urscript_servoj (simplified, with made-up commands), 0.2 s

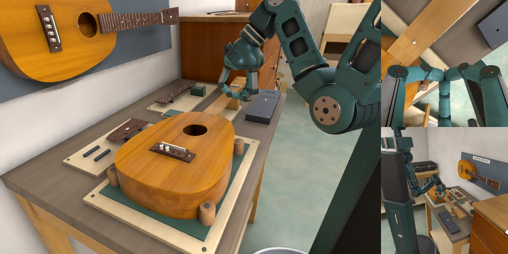R joints 86 6 130 36 -110 139, 158 -308 107, -1 0 -100, -90 43 1, 3, tips 0 -10 136, 9 5 137, -8 5 137. Torso joints 745. Base. Camera 457 192 343, -25 -83 -50, -95 30 -2
servoj([1.5090, 0.1024, 2.2697, 0.6252, -1.9122, 2.4312])
rq_move(249)
set_thumb([0.000, -0.010, 0.136])
set_index([0.009, 0.005, 0.137])
set_middle([-0.008, 0.005, 0.137])
set_torso([0.745])
set_base([0.000, 0.000, 0.0000])

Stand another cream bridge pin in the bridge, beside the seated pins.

servoj([1.3647, 0.0661, 2.3366, 0.6430, -1.9353, 2.4617])
rq_move(255)
set_thumb([0.000, -0.009, 0.135])
set_index([0.005, 0.003, 0.134])
set_middle([-0.003, 0.002, 0.134])
set_base([0.000, 0.000, -0.0002])
